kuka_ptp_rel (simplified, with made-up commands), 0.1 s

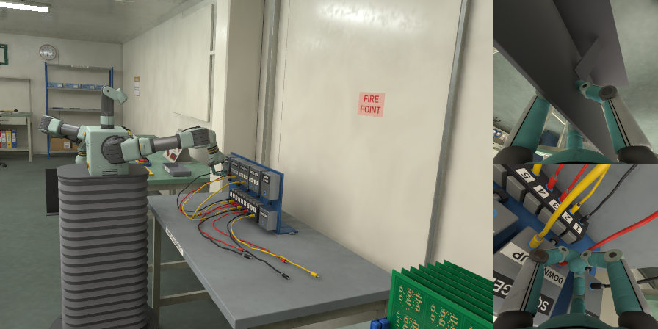R joints 102 17 -101 88 103 -90 -5, 618 -49 182, 44 -2 -90, -23 96 -14, 0, tips 0 -2 134, -4 0 119, -7 11 135. L joints 79 147 -107 112 -123 68 -136, -68 677 51, -1 25 -97, 3 -97 -25, 0, tips 0 7 147, 5 -6 146, -4 -6 145. Torso joints 376. Base. Camera -197 -2078 650, 41 89 -18, 91 -41 6

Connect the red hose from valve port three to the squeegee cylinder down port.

R: PTP_REL {A1 0.06, A2 0.10, A3 0.02, A4 0.09, A5 0.05, A6 -0.03, A7 -0.02}
R: GRIP(15.1)
L: GRIP(57.5)
